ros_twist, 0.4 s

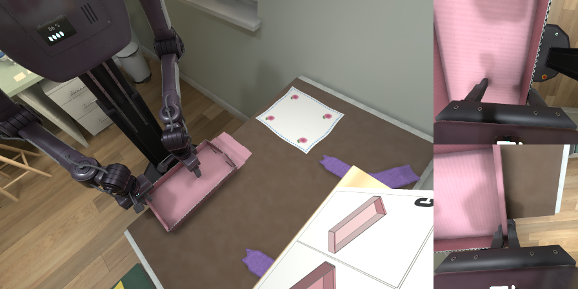R 296 -171 36, 1 -1 -100, 0 -100 1, 9. L 311 29 27, 0 0 -100, -100 -1 0, 79. Base. Camera 701 -61 736, -46 28 -84, 68 72 -14

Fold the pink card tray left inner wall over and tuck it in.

right_twist: {linear: {x: 0.002, y: 0.000, z: 0.017}, angular: {x: 0.00, y: 0.01, z: 0.00}}
right_gripper: {position: 0.024}
left_twist: {linear: {x: 0.001, y: 0.000, z: 0.000}, angular: {x: 0.00, y: 0.00, z: 0.00}}
left_gripper: {position: 0.076}
cmd_vel: {linear: {x: 0.000, y: 0.000}, angular: {z: 0.000}}
